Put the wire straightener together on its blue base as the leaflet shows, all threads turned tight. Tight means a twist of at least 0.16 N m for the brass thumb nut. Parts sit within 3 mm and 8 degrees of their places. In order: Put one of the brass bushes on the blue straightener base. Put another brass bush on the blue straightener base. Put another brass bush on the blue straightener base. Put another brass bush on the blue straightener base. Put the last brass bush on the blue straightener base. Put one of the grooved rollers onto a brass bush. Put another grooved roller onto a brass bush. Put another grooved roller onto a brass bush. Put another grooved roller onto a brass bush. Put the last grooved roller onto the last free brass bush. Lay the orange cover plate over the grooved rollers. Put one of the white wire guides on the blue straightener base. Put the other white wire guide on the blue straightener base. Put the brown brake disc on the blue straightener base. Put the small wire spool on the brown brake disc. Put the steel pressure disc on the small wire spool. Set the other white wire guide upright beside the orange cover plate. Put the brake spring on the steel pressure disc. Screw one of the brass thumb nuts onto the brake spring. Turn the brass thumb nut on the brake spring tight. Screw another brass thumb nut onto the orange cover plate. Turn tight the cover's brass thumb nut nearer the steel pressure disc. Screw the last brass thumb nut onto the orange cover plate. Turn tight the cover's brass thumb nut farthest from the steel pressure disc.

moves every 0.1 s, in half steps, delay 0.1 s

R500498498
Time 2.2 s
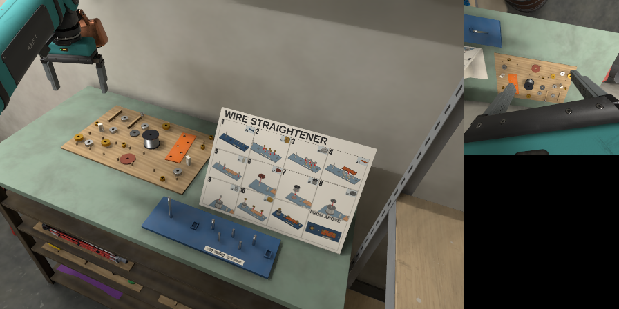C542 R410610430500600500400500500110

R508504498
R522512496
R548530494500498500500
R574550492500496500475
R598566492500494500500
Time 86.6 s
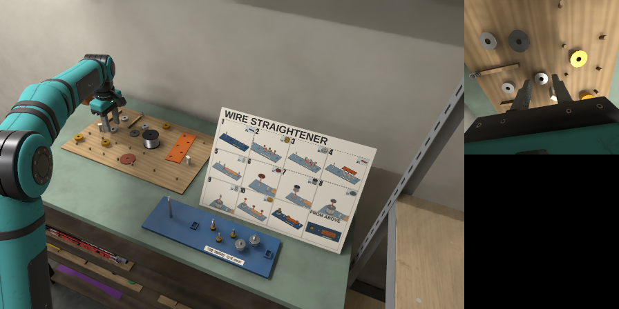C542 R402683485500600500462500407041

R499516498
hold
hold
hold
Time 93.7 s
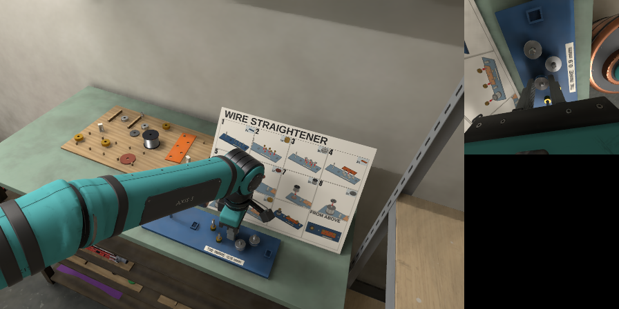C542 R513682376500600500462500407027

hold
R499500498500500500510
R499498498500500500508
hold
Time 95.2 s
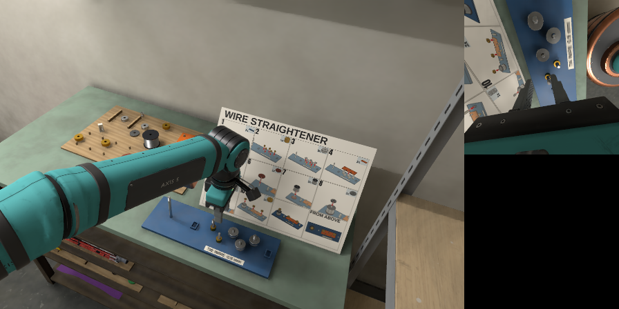C542 R502671385500600500462500407036

R382496597
R384500603
R388500608
R392500611
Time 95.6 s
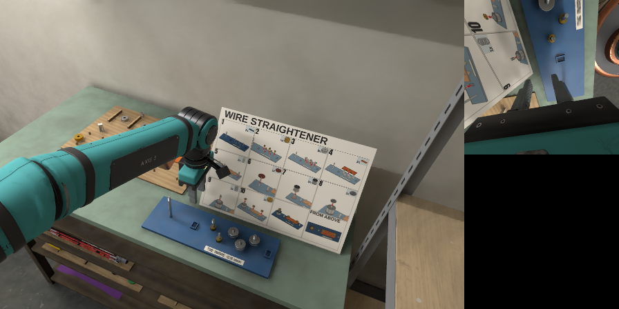C542 R485670399501600499462500407039

R397500613
R398502617501500502503
R402502620
R402502621
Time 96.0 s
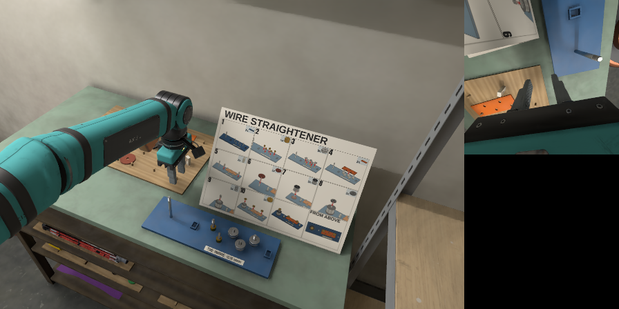C542 R469670416501600499462500407042

R405502623
R405500623
R408502624
R409502626
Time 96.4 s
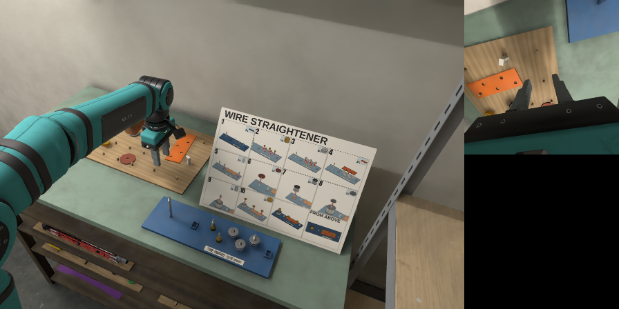C542 R455671435501600499462499407042

R411502627503498501500
R411502627
R413500626
R412500626
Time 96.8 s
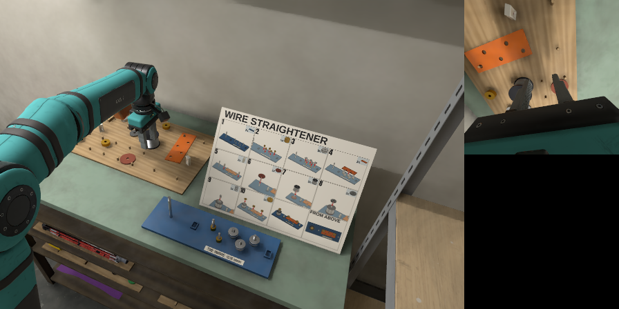C542 R441671454500600499463500407042

R412502625
R413502627
R412504625
R414506625
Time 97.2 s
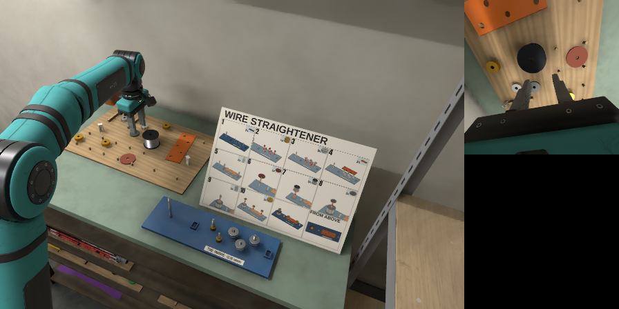C542 R428671474500600500463500407042

R415512622
R419520616
R432532598
R445540578
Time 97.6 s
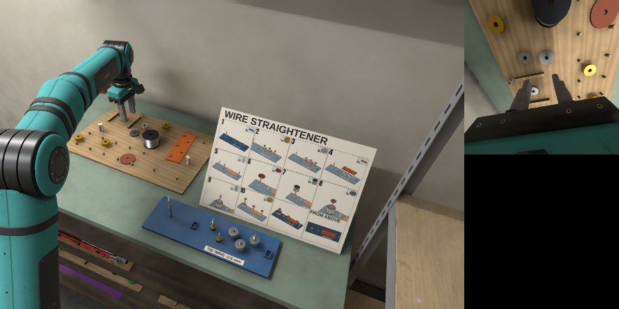C542 R415673493500600500463500407042

R464540551
R480536530
R490524513
hold
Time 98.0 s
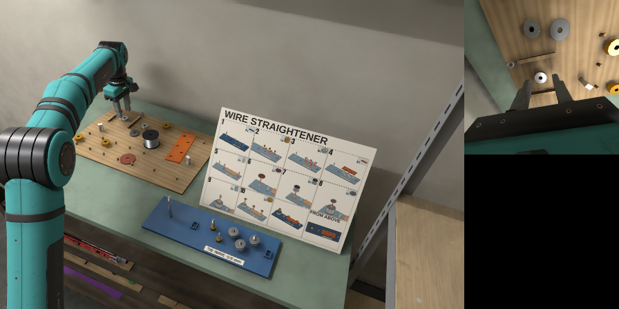C542 R408679503500600500463500407042

hold
hold
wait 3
R501498497
hold
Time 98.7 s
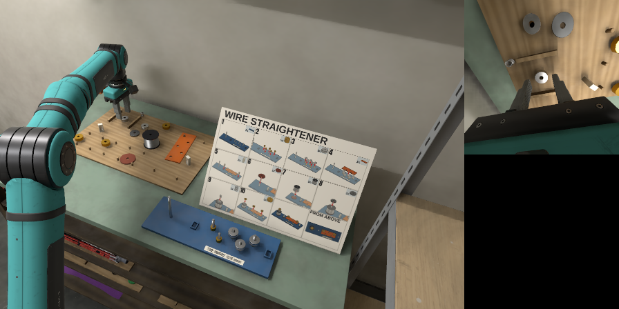C542 R408681504500600500463500407042

hold
R502512499
R502526499
R502532499
R501528497
R501516497
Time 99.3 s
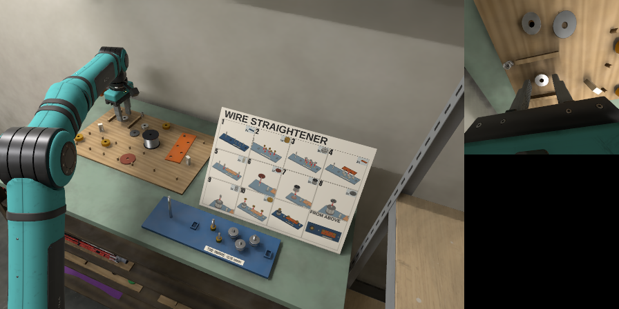C542 R408685504500600500463500407042

hold
hold
hold
R499498498500500500476
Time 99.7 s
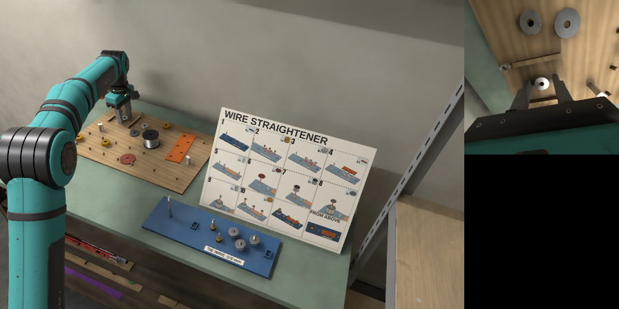C542 R408687504500600500463500407042

hold
hold
hold
hold
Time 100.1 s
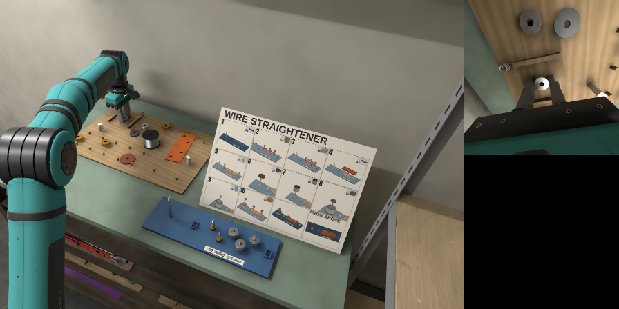C542 R408687504500600500463500407027

hold
R504470494
R512446482
R532424455
R552420425
R570434401
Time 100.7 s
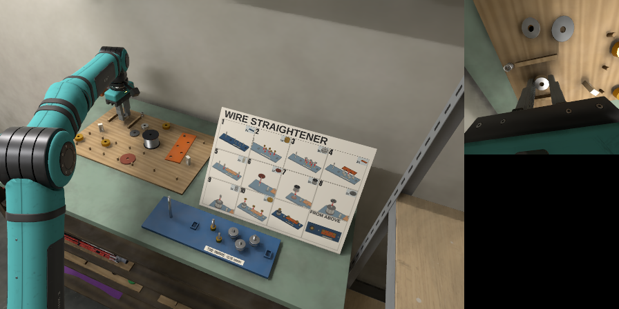C542 R409682502500600500463500407027

R583450385
R590468376
R591478373
R594486370
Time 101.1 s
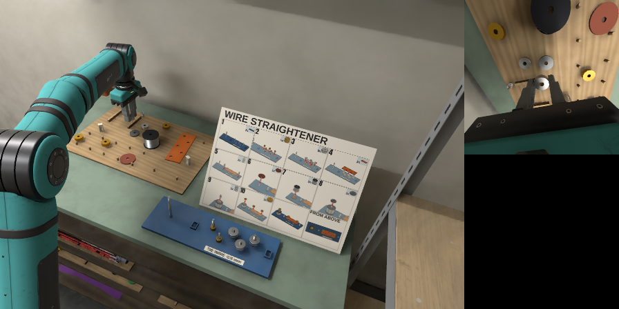C542 R421673486500600500463500407027

R593488370
R593488370
R592488369
R592488369
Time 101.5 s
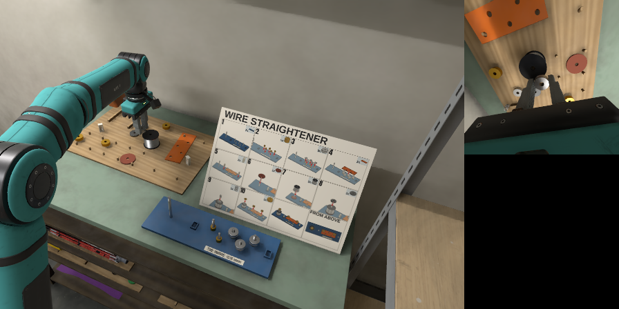C542 R435672467500600500463500407027

R594490368
R594490370
R592490370
R593488370
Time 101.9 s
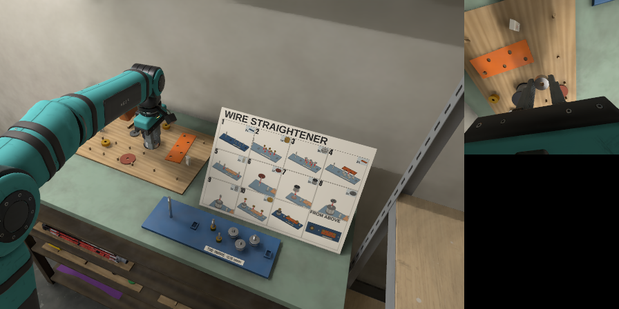C542 R449670447500600500463500407027

R592488369
R592488369
R592490369
R592490370
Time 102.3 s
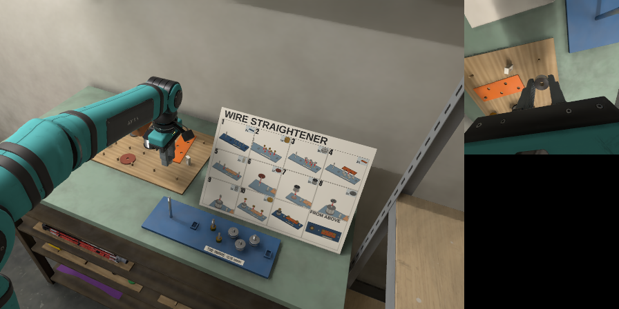C542 R464669428500600501463500407027

R592490370
R592488370
R592488370
R592490370
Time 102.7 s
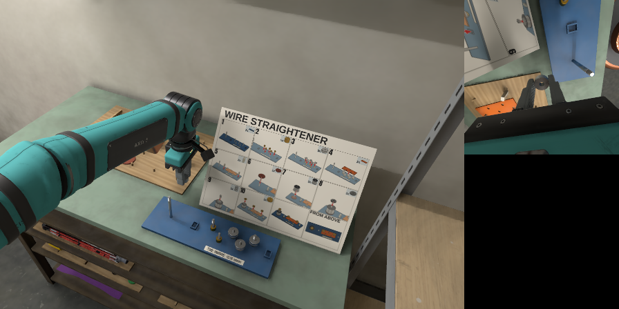C542 R478668408499600501463500407027

R592494370
R591502371
R586512377
R574526395
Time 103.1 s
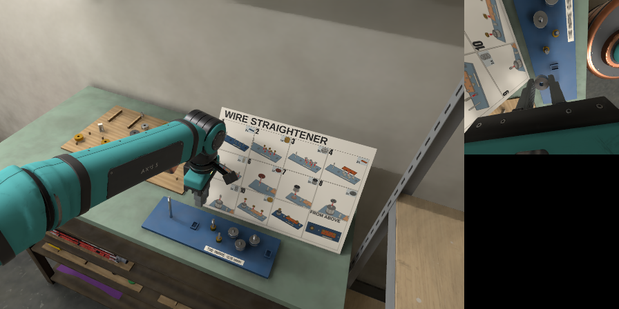C542 R492667389499600501463500407027

R559538416
R540542443
R523538467
R510526483
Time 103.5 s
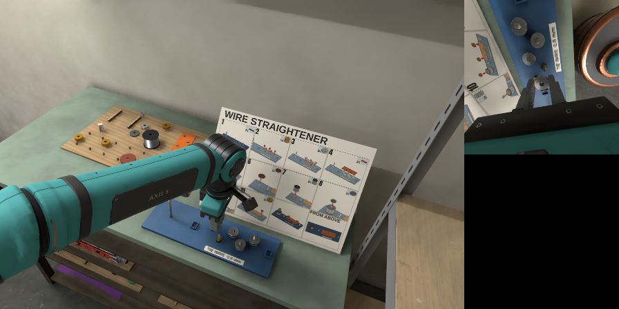C542 R502672375500600500463500407027

hold
hold
hold
hold
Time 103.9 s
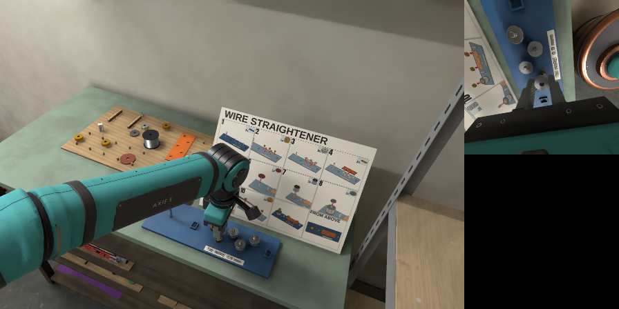C542 R504676373500600500463500407027

hold
hold
R497498499
R496498500
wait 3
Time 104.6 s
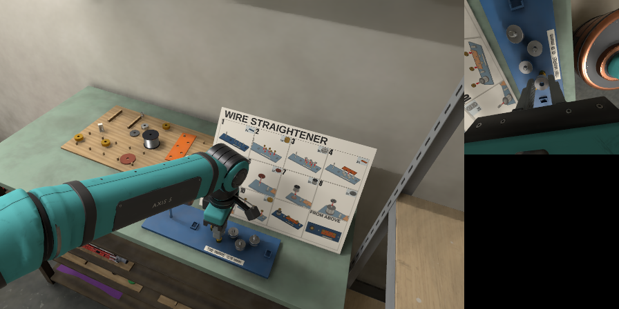C542 R504676373500600500463500407027

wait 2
R499500498
R499502498
R499508498
R497510499
R497512499
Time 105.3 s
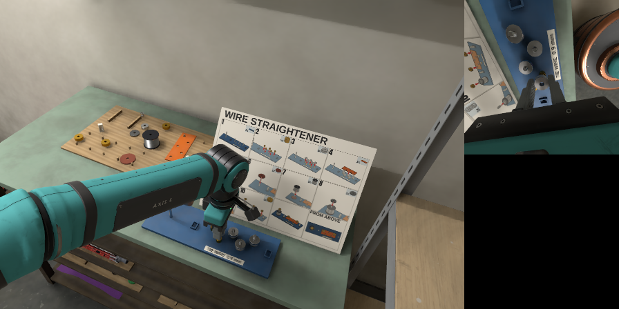C542 R504677373500600500463500407027

R497512499
R499512498
R499514498
R499514498
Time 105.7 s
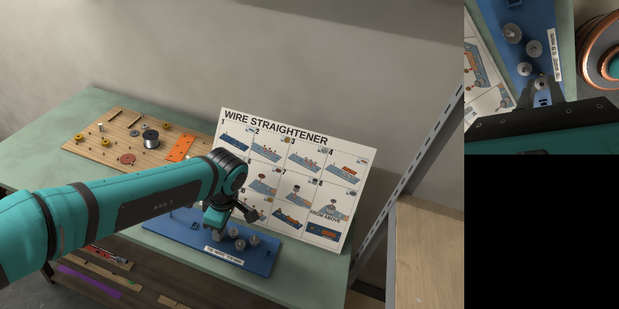C542 R503679373500600500463500407027

R499514498
R497512499
R497510499
R497508499
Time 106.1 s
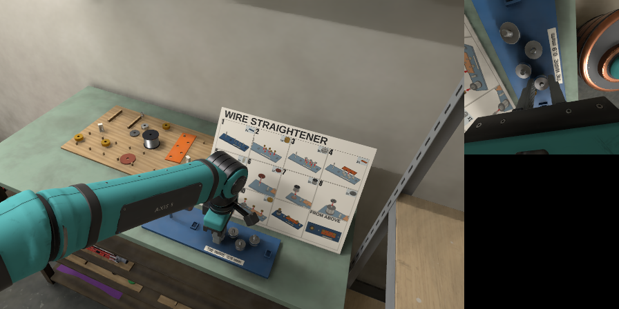C542 R503682373500600500463500407027

R499506498
hold
R499500498500500500510
R499498498500500500508
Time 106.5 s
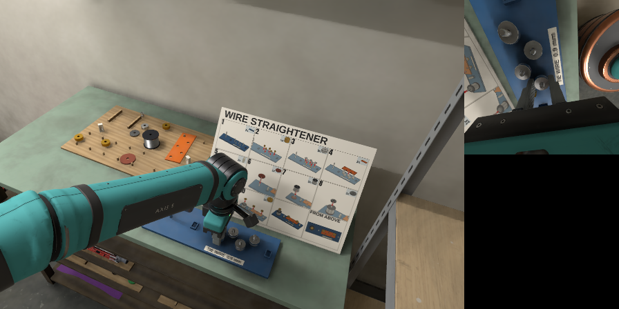C542 R504683373500600500463500407030

hold
hold
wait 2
R496470501
R492444507
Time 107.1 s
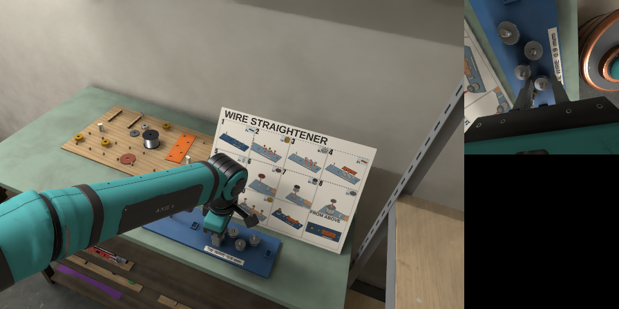C542 R504683373500600500463500407035

R480422530500498500500
R462416556500496500500
R444430587500492500500
R431448609500490500503
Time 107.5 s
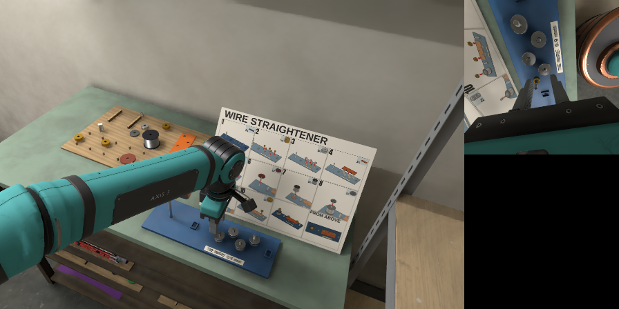C542 R500672378500600500464500407035

R421470620500488500500
R419484627502486499500
R417492628503486501500
R416498630503486501503
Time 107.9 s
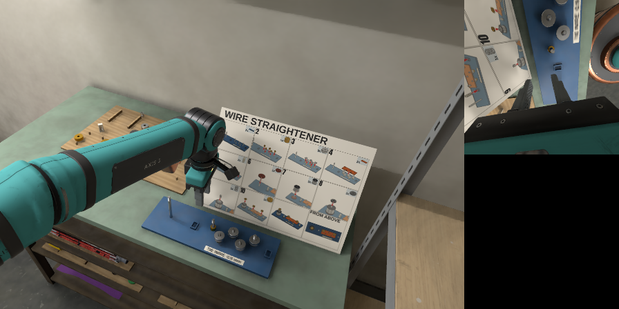C542 R489668396501600499470500405038

R416500630501484502500
R416502630500484500500
R417500632500484500500
R416502631502484501500
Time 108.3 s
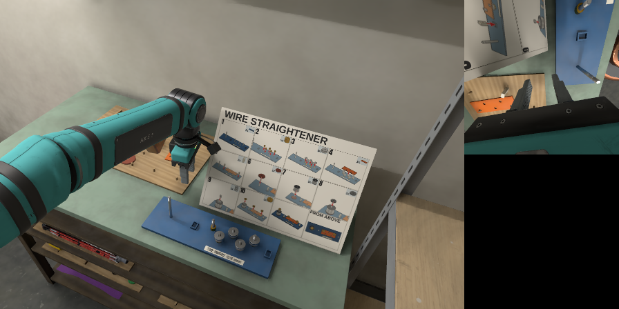C542 R477668416500600499478499403041

R416502631502484502500
R416502631502482502500
R416502633502482500500
R417502632502482500500
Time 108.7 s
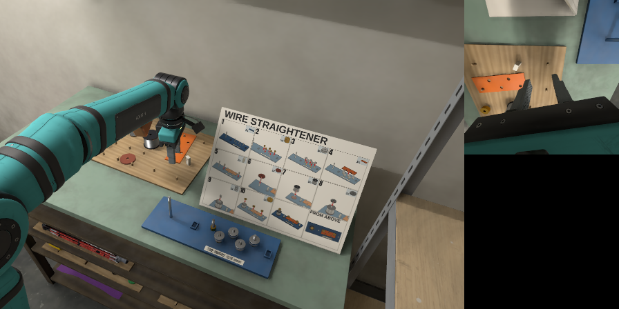C542 R465668436500600499486500401041

R416502632502484500500
R417500631500484502500
R416500631500484502500
R418502631502484502500
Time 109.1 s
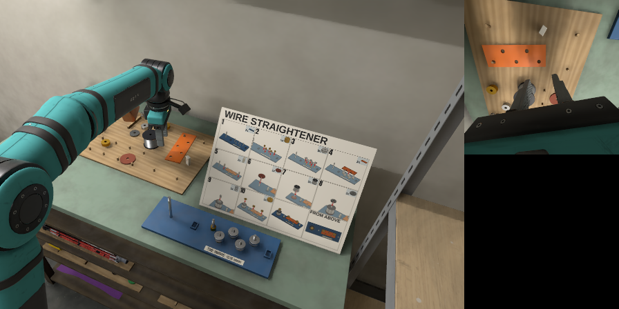C542 R452669456500600500495500400041

R417504629502486500500
R418508628502486500500
R420518624502488500500
R426530617500488500500
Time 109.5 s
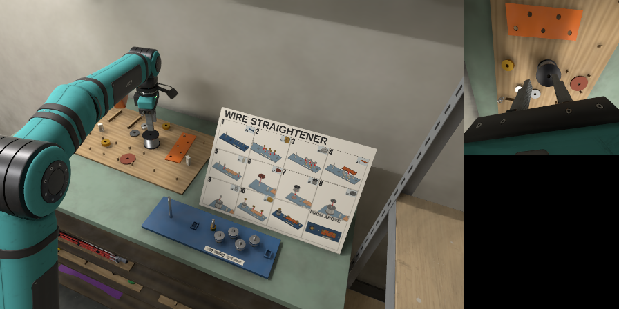C542 R440670476500600500503500400041

R437544598500490500500
R452552576
R469550546502494500500
R482542525
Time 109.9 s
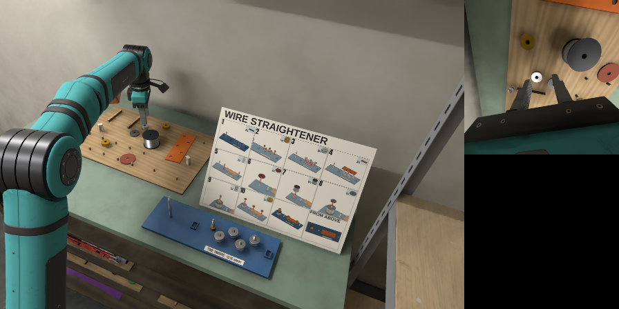C542 R431676491500600499507499400041

R491526509
hold
hold
hold
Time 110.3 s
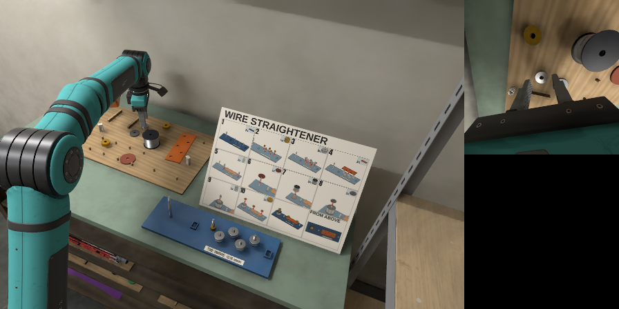C542 R429681494500600500509500400041

hold
R500514498
R500528498
R500534498
R500528498
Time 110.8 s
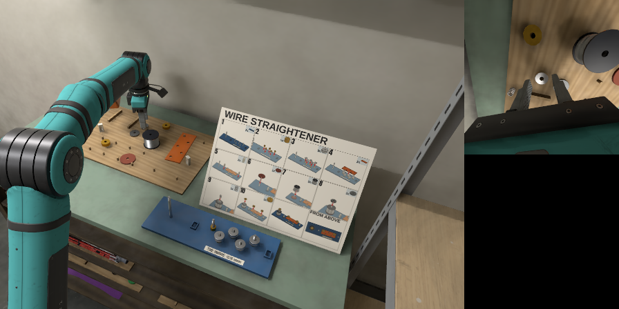C542 R429683494500600500509500400041

R498516498
hold
hold
hold
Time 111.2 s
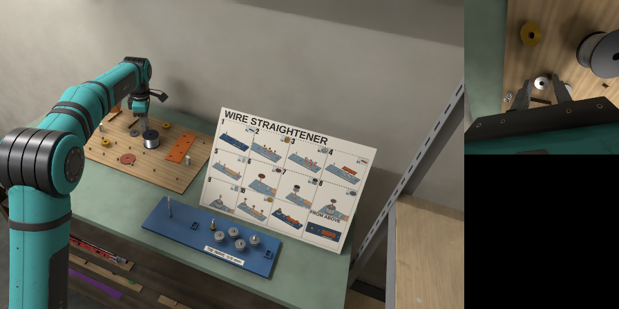C542 R429687494500600500509500400041

R500498498500500500477
hold
hold
hold
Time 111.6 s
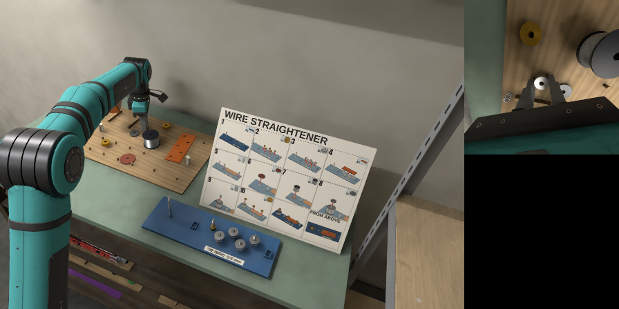C542 R429687493500600500509500400027

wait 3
R500472500
R502446496
R512424479500502500500
R526418454500506500500
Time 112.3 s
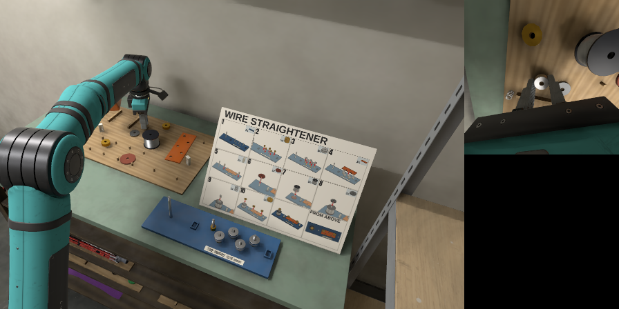C542 R429683494500600500509500400027

R547432422500510500500
R563446397500514500500
R574462379500516500500
R578474370500518500500
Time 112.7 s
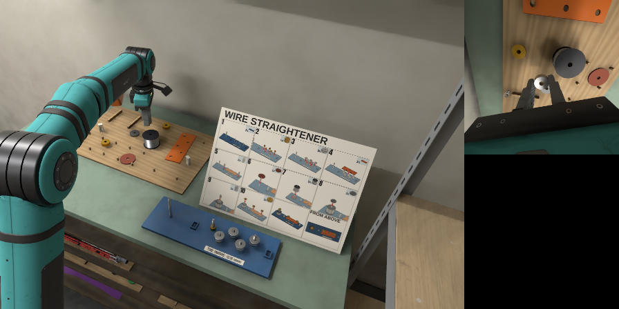C542 R436673482500600500504500400027

R582484368500520500500
R580488366500522500500
R581490366498522500500
R581488365498524500500
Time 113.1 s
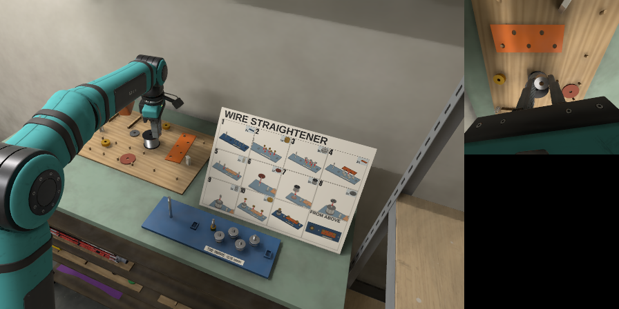C542 R449671463500600501493501400027

R581490365498524500500
R581490364500526498500
R581490365500526498500
R581490365500524498500
